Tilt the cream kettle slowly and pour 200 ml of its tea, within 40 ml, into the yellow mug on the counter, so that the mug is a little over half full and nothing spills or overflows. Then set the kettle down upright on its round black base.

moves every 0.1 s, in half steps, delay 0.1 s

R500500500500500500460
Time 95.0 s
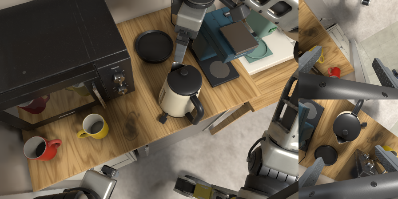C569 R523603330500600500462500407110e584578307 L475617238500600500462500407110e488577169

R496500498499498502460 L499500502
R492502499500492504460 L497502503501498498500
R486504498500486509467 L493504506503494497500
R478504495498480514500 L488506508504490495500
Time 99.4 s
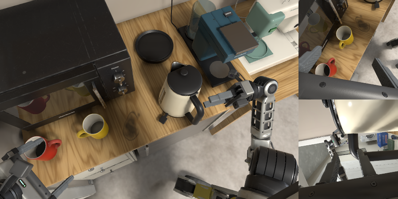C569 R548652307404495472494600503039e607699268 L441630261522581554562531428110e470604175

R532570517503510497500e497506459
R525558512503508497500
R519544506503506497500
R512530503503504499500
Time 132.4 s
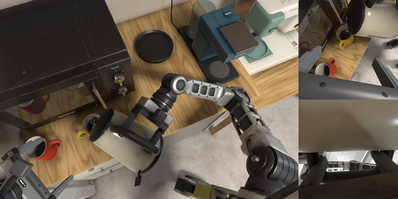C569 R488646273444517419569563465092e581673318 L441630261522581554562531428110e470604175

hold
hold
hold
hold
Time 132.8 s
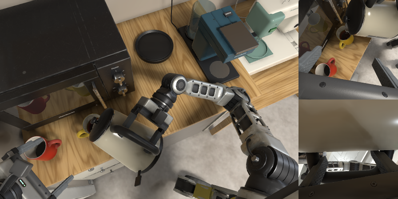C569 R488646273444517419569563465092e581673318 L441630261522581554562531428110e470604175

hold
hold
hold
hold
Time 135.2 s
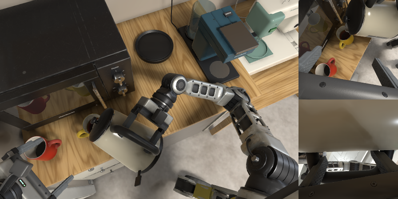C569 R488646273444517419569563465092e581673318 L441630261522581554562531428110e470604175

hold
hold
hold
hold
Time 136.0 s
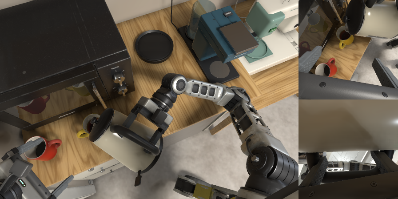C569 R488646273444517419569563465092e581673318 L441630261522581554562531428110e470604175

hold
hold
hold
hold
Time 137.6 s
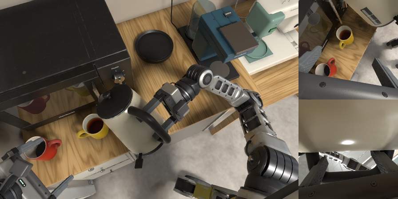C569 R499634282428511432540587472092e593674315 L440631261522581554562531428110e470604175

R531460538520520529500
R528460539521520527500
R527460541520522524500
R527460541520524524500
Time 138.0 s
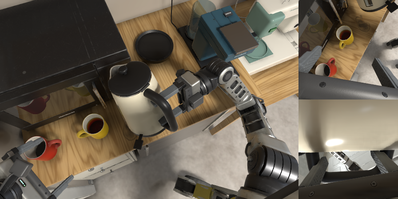C569 R505627291416506445521596480092e596678311 L441630261522581554562531428110e470604175

R528462546521526523500
R527464547521526521500e507508490
R526466554520528518500e508506493
R525468557519530517500e503506493
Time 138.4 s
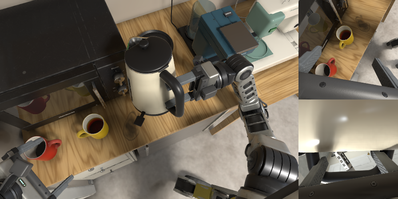C569 R511620301407502464506599492092e598680309 L441630261522581554562531428110e470604175

R521470560518532515500
R519472564518532513500
R519476566516534509500
R515480568515534507500
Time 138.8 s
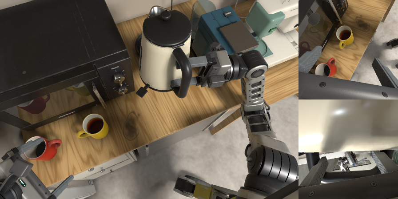C569 R516615315401499488499600502092e600680308 L441630261522581554562531428110e470604175

R511482569513534506500
R504488572511534505500
R498496578507534503500
R489506583505534502500
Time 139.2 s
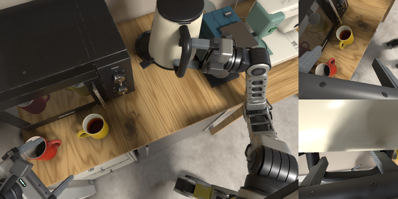C569 R518614332401498515499600507092e602679308 L441630261522581554562531428110e470604175

R475518585505534502500
R461532586505530502500
R455546579505524502500
R454556567506518501500
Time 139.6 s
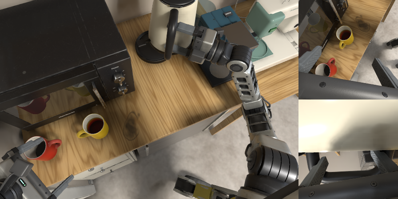C569 R511621351408498539500600507092e601679309 L441630262522581554562531428110e470604175

R456564559506514501500
R460566554506512501500
R464570550506510501500
R470568546507510499500 L501498498
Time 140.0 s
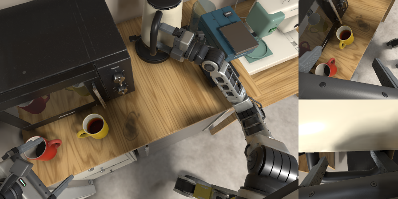C569 R502637366412497548501600506092e597683307 L441631262522581554562531428110e470604175

R476562539507508499500
R481552531507506499500
R487542523
R492532518507504499500
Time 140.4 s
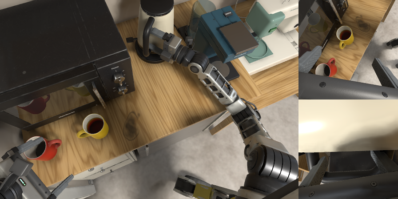C569 R497653375415498553501600506092e594686305 L441630262522581554562531428110e470604176

R494520513e491506496
R496508505506502501500e493504497
R497496501e498500499
Re501498503
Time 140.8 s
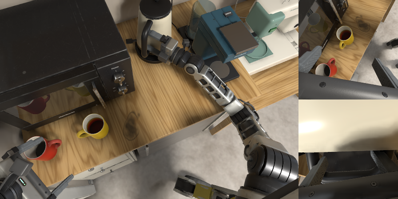C569 R495659378416498554501600506092e593686304 L441630262522581554562531428110e470604176

R502490496
hold
R502490496507500499500
R499490497
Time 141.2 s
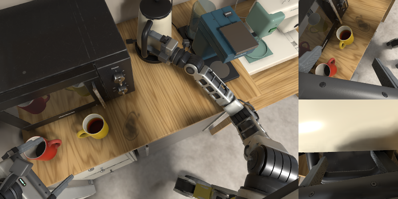C569 R496659378416498554501600506092e593687304 L441630262522581554562531428110e470604176

hold
hold
hold
hold
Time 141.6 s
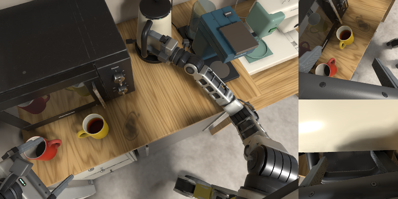C569 R495659378416498554501600506092e593687304 L441630262522581554562531428110e470604176

hold
hold
hold
hold
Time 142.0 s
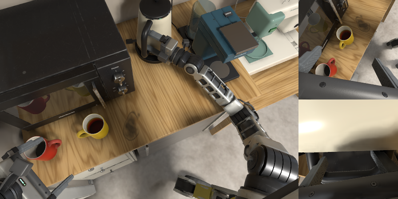C569 R495659378416498554501600506092e593687304 L441630262522581554562531428110e470604176

hold
hold
hold
hold
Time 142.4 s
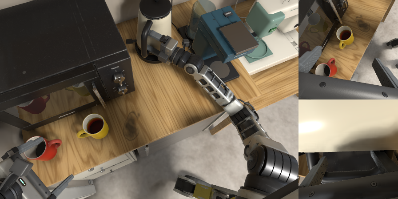C569 R495659378416498554501600506092e593687304 L441630262522581554562531428110e470604176

hold
hold
hold
hold
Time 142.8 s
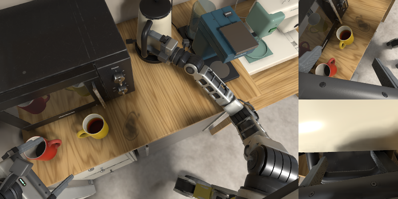C569 R495659378416498554501600506092e593687304 L441630262522581554562531428110e470604176

hold
hold
hold
hold
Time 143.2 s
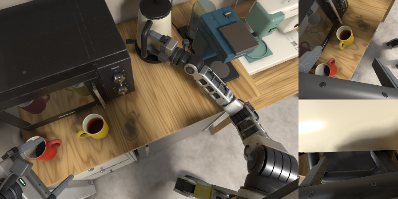C569 R495659378416498554501600506092e593687304 L441630262522581554562531428110e470604176

hold
hold
hold
hold
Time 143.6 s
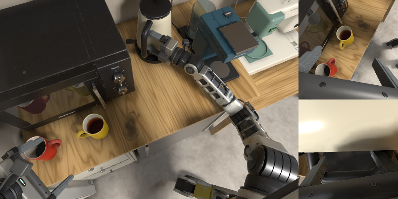C569 R495659378416498554501600506092e593687304 L441630262522581554562531428110e470604176

hold
hold
hold
hold
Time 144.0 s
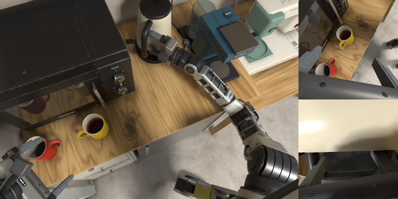C569 R495659378416498554501600506092e593687304 L441630262522581554562531428110e470604176

hold
hold
hold
hold
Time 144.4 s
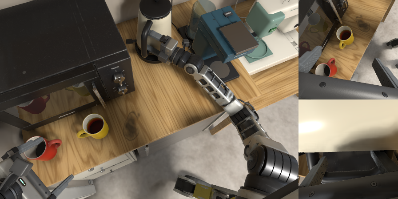C569 R495659378416498554501600506092e593687304 L441630262522581554562531428110e470604176

hold
hold
hold
hold
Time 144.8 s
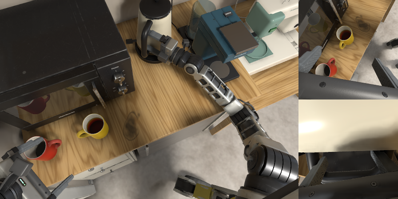C569 R495659378416498554501600506092e593687304 L441630262522581554562531428110e470604176

hold
hold
hold
hold
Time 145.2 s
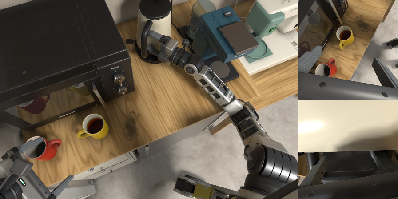C569 R495659378416498554501600506092e593687304 L441630262522581554562531428110e470604176

hold
hold
hold
hold
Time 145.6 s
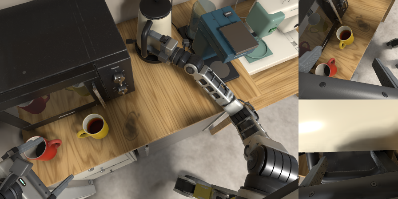C569 R495659378416498554501600506092e593687304 L441630262522581554562531428110e470604176

hold
hold
hold
hold
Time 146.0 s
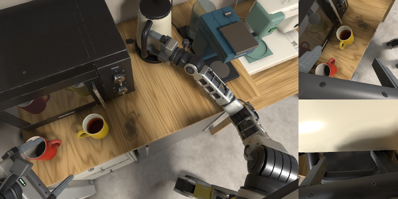C569 R495659378416498554501600506092e593687304 L441630262522581554562531428110e470604176

hold
hold
hold
hold
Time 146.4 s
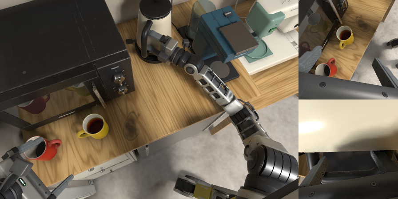C569 R495659378416498554501600506092e593687304 L441630262522581554562531428110e470604176

hold
hold
hold
R502496496
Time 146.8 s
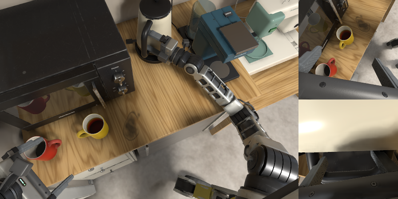C569 R495659378416498554501600506092e593687304 L441630262522581554562531428110e470604176

R502502496
R503512497507500499500
R503518497
R503516497
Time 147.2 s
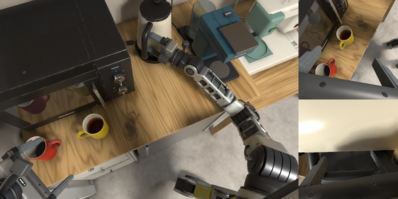C569 R496662378416498554502600506092e594687304 L440630262522581554562531428110e470604176

R501510498
R501504498
R501502498
R501500498504500500500
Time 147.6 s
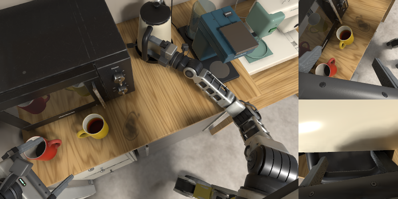C569 R496666378416498554502600506092e596687303 L440630262522581554562531428110e470604176

R501500498
R501500498503500499500
R501500498
hold
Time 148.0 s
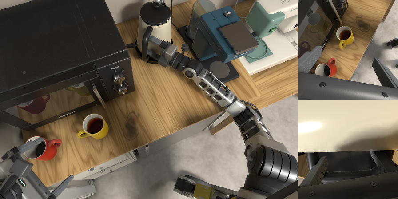C569 R496666378416498554501600506092e596686304 L441630261522581554562531428110e470604176

hold
hold
hold
hold
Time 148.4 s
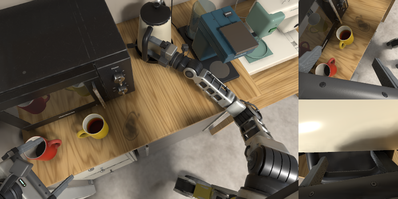C569 R496666378416498554501600506092e596686304 L441630261522581554562531428110e470604176

hold
hold
hold
hold
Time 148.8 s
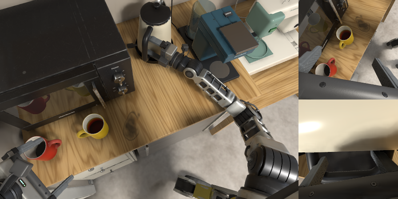C569 R496666378416498554501600506092e596686304 L441630261522581554562531428110e470604176

hold
hold
hold
hold
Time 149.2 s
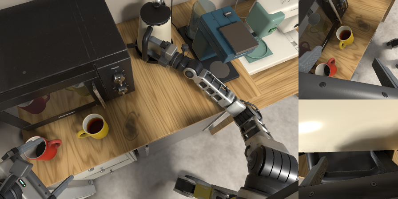C569 R496666378416498554501600506092e596686304 L441630261522581554562531428110e470604176

R501500498502502501490
R501500498502502501490
R501500498502500501490
R500500500503500499466
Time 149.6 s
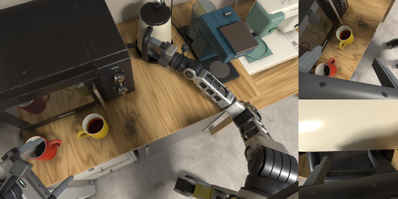C569 R496666377416497554501600507081e596687303 L441630261522581554562531428110e470604176

hold
R500500500500500500500
R503502499
R510502493
